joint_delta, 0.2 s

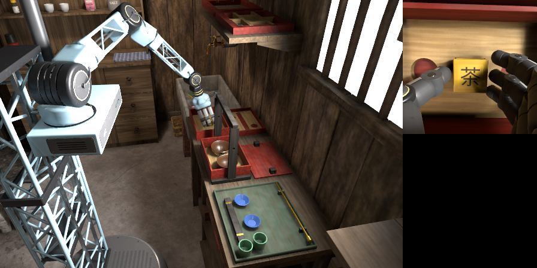R joints -79 77 -35 81 48 24 112, 554 629 61, 30 3 -95, 11 -99 1, 57, tips 0 -40 176, 30 39 178, 0 39 178, -30 38 178. Torso joints 739. Base. Camera 449 -827 937, 4 83 -56, 100 -5 -1

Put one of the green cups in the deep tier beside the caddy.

R499495499505499500499501t500499500m500500500r500501500 B500500500
